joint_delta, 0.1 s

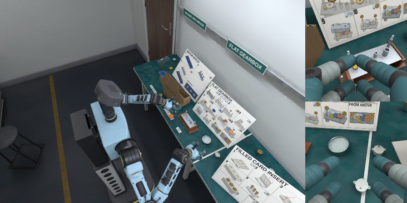R joints -9 51 8 135 39 -64 112, 498 -290 154, 79 14 -60, 17 -98 0, 39, tips 19 -28 131, 19 28 131, -19 28 131, -19 -28 131. L joints 28 27 -39 121 18 -73 119, 547 65 145, 75 -31 -59, -38 -92 -1, 0, tips 19 6 131, 19 -8 131, -19 -9 131, -19 8 131. Torso joints 663. Base. Camera 52 -655 1259, 24 60 -76, 91 -42 -4

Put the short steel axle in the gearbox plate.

R500500501500502501499501i500500500m500500500r500500500 L593388446323515564445500t500499499i500503499m500502500r500498499 B500500500
